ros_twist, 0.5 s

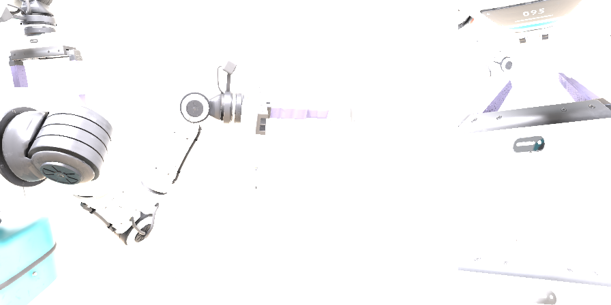R 328 -613 1220, 16 -98 -11, -91 -11 -41, 0. L 304 -19 1254, 0 0 -100, 0 100 0, 128. Camera -357 -537 1280, 96 17 -20, 16 -98 -7

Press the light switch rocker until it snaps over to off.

right_twist: {linear: {x: 0.019, y: 0.006, z: -0.002}, angular: {x: 0.00, y: 0.00, z: 0.00}}
right_gripper: {position: 0.000}
left_twist: {linear: {x: 0.000, y: 0.000, z: 0.000}, angular: {x: 0.00, y: 0.00, z: 0.00}}
left_gripper: {position: 0.128}
